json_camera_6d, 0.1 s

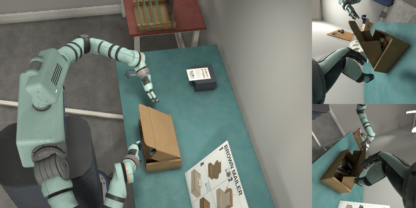R -63 204 1497, 37 29 88, -3 -94 33, 40, tips 13 13 105, 18 65 106, 3 66 105. L -6 -30 1765, 47 66 58, -18 -58 80, 41, tips 13 -12 104, 18 -65 105, 3 -65 105. Base. Camera 1563, 3 -58 -81
{"right": {"position": [-0.063, 0.204, 1.497], "rotation": [-0.930, 0.150, 0.337, -0.034, -0.945, 0.326], "gripper": 0.040, "thumb": [0.013, 0.013, 0.105], "index": [0.018, 0.065, 0.106], "middle": [0.003, 0.066, 0.105]}, "left": {"position": [-0.006, -0.030, 1.765], "rotation": [-0.867, 0.475, 0.151, -0.178, -0.577, 0.797], "gripper": 0.041, "thumb": [0.013, -0.012, 0.104], "index": [0.018, -0.065, 0.105], "middle": [0.003, -0.065, 0.105]}, "base": [0.000, 0.000, 0.000]}

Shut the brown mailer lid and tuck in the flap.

{"right": {"position": [-0.050, 0.177, 1.485], "rotation": [-0.931, 0.034, 0.363, 0.081, -0.952, 0.295], "gripper": 0.040, "thumb": [0.013, 0.012, 0.105], "index": [0.018, 0.065, 0.106], "middle": [0.003, 0.066, 0.105]}, "left": {"position": [0.050, -0.024, 1.768], "rotation": [-0.922, 0.385, 0.031, -0.201, -0.548, 0.812], "gripper": 0.040, "thumb": [0.013, -0.012, 0.104], "index": [0.018, -0.065, 0.105], "middle": [0.003, -0.065, 0.105]}, "base": [0.000, 0.000, 0.000]}
